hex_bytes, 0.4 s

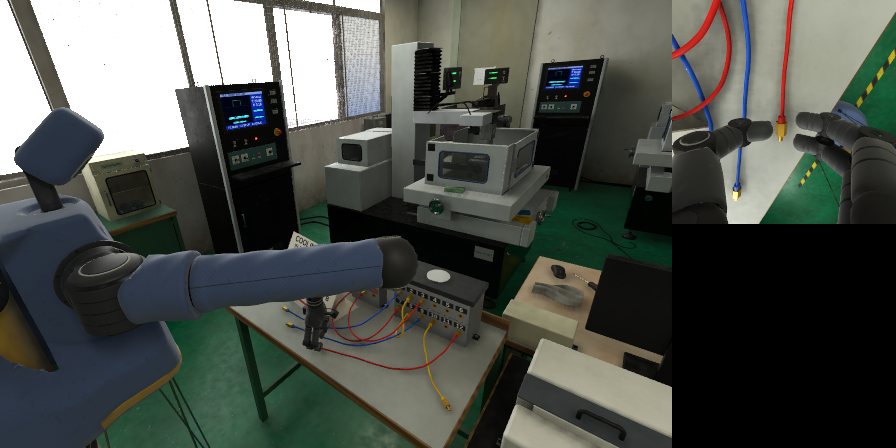R -127 893 950, -1 100 0, -34 0 -94, 25, tips 0 -25 158, 15 23 160, -15 23 160. Base. Camera 1787, -3 40 92, 100 7 0

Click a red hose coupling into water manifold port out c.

7F57F28D7800800800D65800800800800800800800800800800800800
